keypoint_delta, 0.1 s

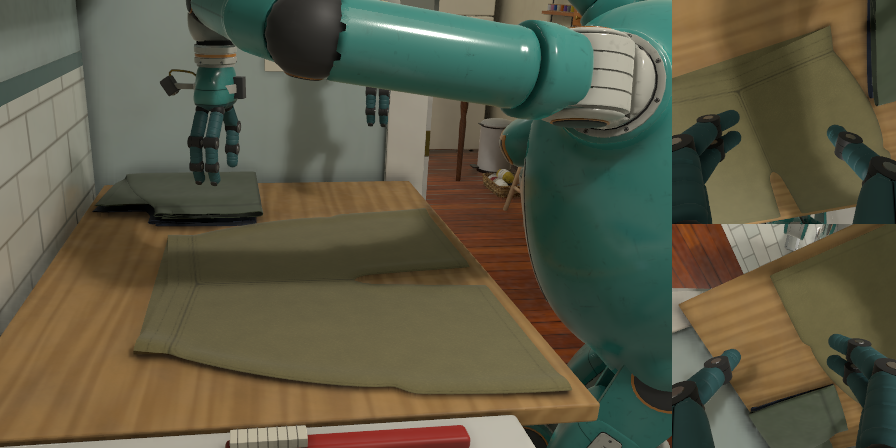R 88 216 1249, 1 100 0, -19 1 -98, 87, tips 0 -53 145, 12 51 146, -12 51 146. L -168 255 982, 1 100 -1, 20 1 98, 87, tips 0 52 146, 12 -51 146, -12 -51 146. Base. Camera 412, 1 33 94, 100 -2 0

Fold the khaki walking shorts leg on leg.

R501500500t500500500i500499500m500499500 L501499500501501505499501496t500500500i500500501m500500501 B504510484
